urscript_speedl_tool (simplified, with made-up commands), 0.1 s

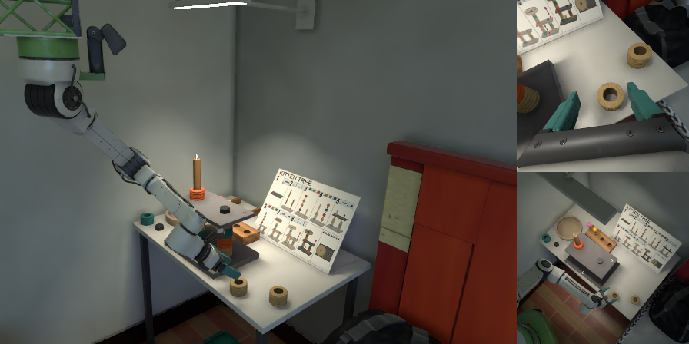R -64 724 1140, 70 64 31, 40 0 -91, 82. Base. Camera 1541, 1 31 95, 100 -4 0

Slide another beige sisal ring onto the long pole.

speedl(in_tool([-0.017, 0.028, 0.046, -0.11, 0.00, 0.05]), a=5)
rq_move(34)
set_base([0.000, 0.000, 0.00])
